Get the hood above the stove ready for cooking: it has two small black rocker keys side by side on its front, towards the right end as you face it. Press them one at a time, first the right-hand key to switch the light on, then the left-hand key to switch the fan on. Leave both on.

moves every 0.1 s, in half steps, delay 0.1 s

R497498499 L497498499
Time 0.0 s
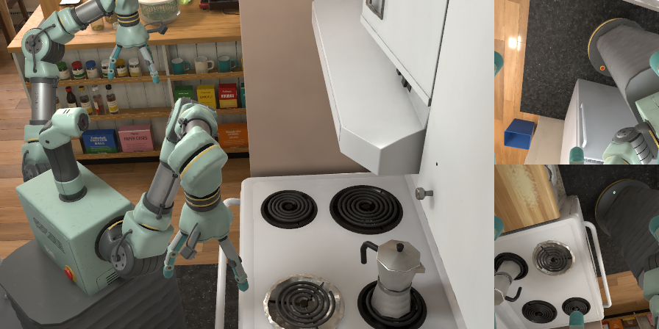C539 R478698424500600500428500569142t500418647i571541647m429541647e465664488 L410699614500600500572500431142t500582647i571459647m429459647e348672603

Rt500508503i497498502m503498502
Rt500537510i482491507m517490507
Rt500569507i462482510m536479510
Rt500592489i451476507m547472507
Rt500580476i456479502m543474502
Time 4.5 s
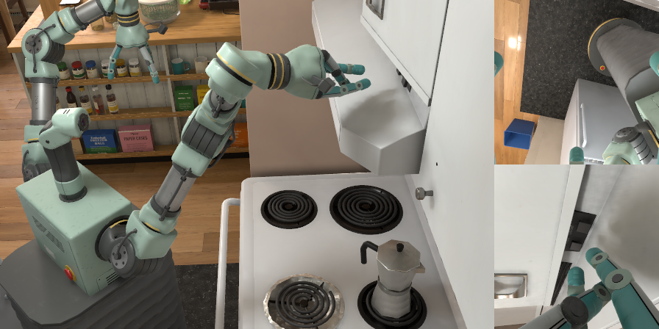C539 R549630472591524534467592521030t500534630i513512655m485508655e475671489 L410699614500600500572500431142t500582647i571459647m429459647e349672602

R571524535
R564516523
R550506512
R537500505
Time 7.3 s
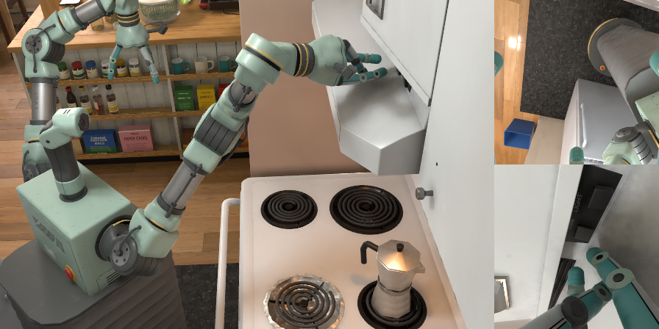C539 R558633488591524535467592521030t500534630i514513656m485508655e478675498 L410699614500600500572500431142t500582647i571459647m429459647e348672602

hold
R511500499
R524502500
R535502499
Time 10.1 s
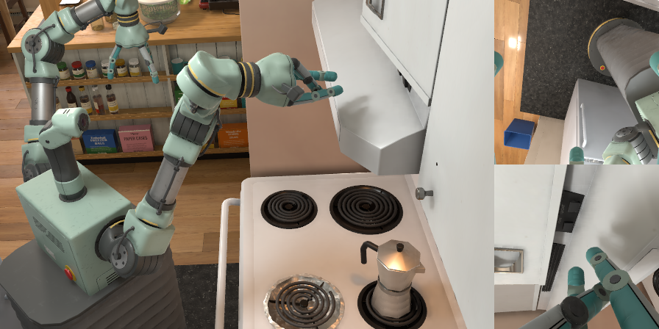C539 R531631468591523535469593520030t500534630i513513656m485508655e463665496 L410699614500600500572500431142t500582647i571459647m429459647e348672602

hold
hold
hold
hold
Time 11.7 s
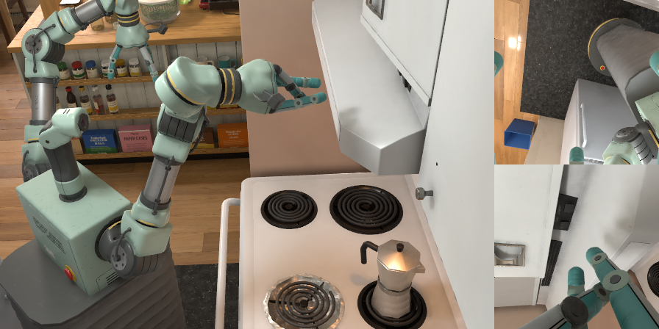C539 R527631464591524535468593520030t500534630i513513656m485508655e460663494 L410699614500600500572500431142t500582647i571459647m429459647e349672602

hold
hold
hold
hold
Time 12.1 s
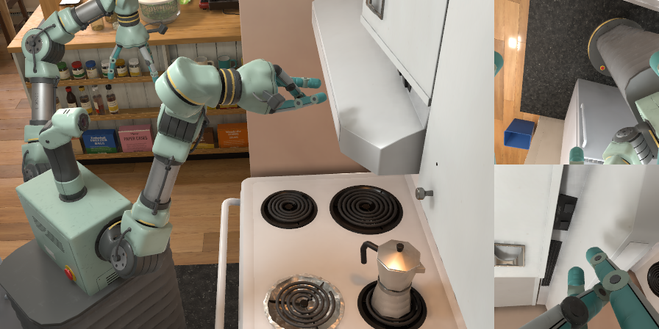C539 R527631464591524535468593520030t500534630i513513656m485508655e460663494 L410699614500600500572500431142t500582647i571459647m429459647e349672602

hold
hold
hold
hold
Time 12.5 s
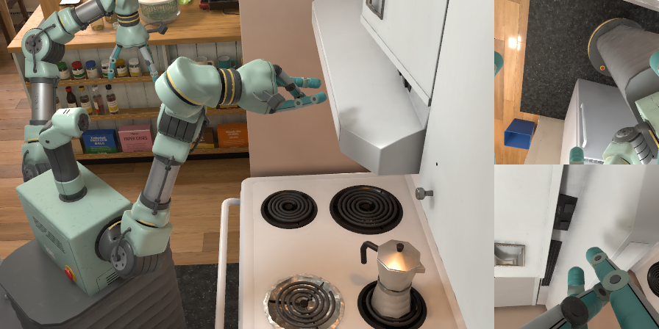C539 R527631464591524535468593520030t500534630i513513656m485508655e460663494 L410699614500600500572500431142t500582647i571459647m429459647e349672602

hold
hold
hold
hold
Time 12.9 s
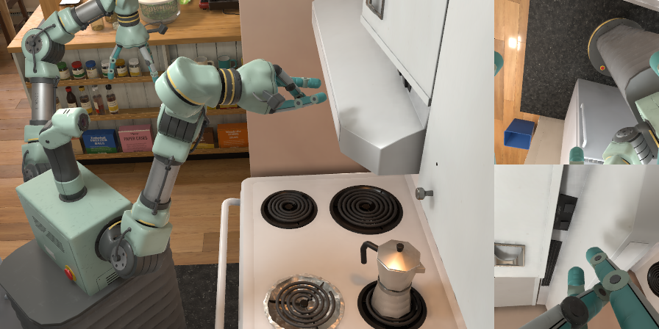C539 R527631464591524535468593520030t500534630i513513656m485508655e460663494 L410699614500600500572500431142t500582647i571459647m429459647e349672602

done
